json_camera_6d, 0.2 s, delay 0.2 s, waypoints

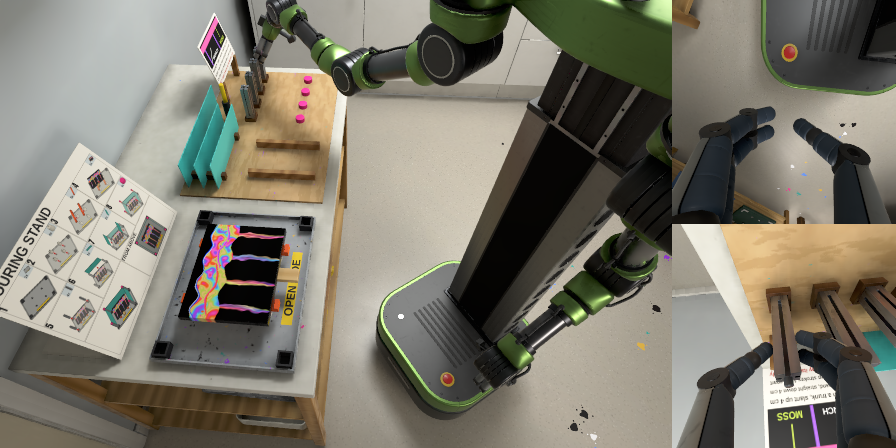R -264 -584 1448, -48 52 71, -6 79 -62, 24, tips 0 -20 146, 12 21 147, -12 21 146. L 425 435 1170, -2 60 80, 86 -41 32, 20, tips 0 19 145, 12 -18 146, -12 -18 146. Base. Camera 1748, -2 -58 -82
{"right": {"position": [-0.264, -0.584, 1.448], "rotation": [0.875, 0.336, 0.349, -0.056, 0.785, -0.617], "gripper": 0.024, "thumb": [0.000, -0.020, 0.146], "index": [0.012, 0.021, 0.147], "middle": [-0.012, 0.021, 0.146]}, "left": {"position": [0.425, 0.435, 1.170], "rotation": [-0.517, -0.692, 0.504, 0.856, -0.407, 0.319], "gripper": 0.020, "thumb": [0.000, 0.019, 0.145], "index": [0.012, -0.018, 0.146], "middle": [-0.012, -0.018, 0.146]}, "base": [0.000, 0.000, 0.000]}

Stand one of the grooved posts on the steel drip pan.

{"right": {"position": [-0.264, -0.582, 1.451], "rotation": [0.875, 0.335, 0.349, -0.056, 0.787, -0.615], "gripper": 0.005, "thumb": [0.000, -0.006, 0.140], "index": [0.012, 0.009, 0.143], "middle": [-0.012, 0.011, 0.143]}, "left": {"position": [0.425, 0.435, 1.170], "rotation": [-0.517, -0.692, 0.504, 0.856, -0.407, 0.318], "gripper": 0.020, "thumb": [0.000, 0.020, 0.146], "index": [0.012, -0.018, 0.147], "middle": [-0.012, -0.018, 0.147]}, "base": [0.000, 0.000, 0.000]}
